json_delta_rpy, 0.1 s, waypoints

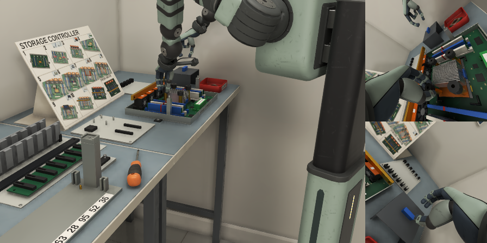R 672 -251 134, 1 0 -100, 94 35 1, 28, tips 12 19 104, 20 60 105, 5 59 105, -8 34 56. L 528 19 67, 5 -3 -100, -85 52 -6, 14, tips 12 -27 104, 17 -53 105, 3 -53 105, -10 -48 102. Base. Camera -434 1052 481, 61 -71 -36, -75 -66 2

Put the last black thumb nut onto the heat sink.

{"right": {"position": {"x": 0.9, "y": 0.6, "z": -0.7}, "rotation": {"roll": 0.7, "pitch": 0.2, "yaw": -0.2}, "grip": 0.35, "thumb": {"thumb_x": 0.0, "thumb_y": -0.1, "thumb_z": 0.0}, "index": {"index_x": 0.0, "index_y": 0.7, "index_z": 0.0}, "middle": {"middle_x": 0.0, "middle_y": 0.6, "middle_z": 0.9}, "ring": {"ring_x": 0.0, "ring_y": 0.0, "ring_z": 0.3}}, "left": {"position": {"x": 0.3, "y": 2.4, "z": 0.3}, "rotation": {"roll": -0.1, "pitch": -0.4, "yaw": -36.8}, "grip": 0.00, "thumb": {"thumb_x": 2.2, "thumb_y": -16.1, "thumb_z": -5.6}, "index": {"index_x": -0.4, "index_y": 8.8, "index_z": -3.1}, "middle": {"middle_x": 0.7, "middle_y": 6.2, "middle_z": -2.4}, "ring": {"ring_x": 0.0, "ring_y": 0.1, "ring_z": 0.0}}, "base": {"forward": -0.6, "left": -0.2, "turn_left": 0.0}}
